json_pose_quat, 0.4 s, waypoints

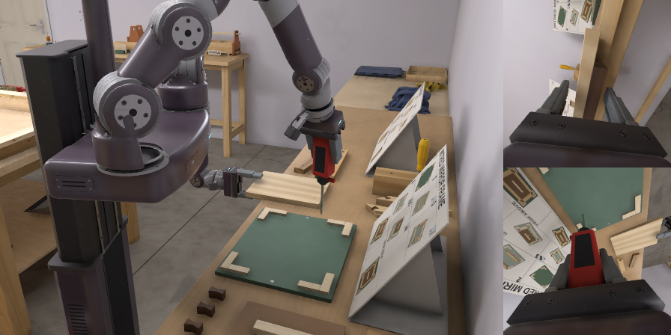R 430 79 268, 21 35 -91, -86 51 0, 46. L 236 443 0, 96 -27 2, 2 0 -100, 66. Base. Camera 361 -927 659, -10 91 -39, 99 11 0
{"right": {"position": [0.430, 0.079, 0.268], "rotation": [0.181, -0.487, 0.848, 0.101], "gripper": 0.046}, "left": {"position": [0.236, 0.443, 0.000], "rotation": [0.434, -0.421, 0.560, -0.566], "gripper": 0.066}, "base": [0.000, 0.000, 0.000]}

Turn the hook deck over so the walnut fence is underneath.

{"right": {"position": [0.425, 0.012, 0.268], "rotation": [0.185, -0.447, 0.870, 0.093], "gripper": 0.036}, "left": {"position": [0.189, 0.456, -0.001], "rotation": [0.434, -0.422, 0.561, -0.565]}}
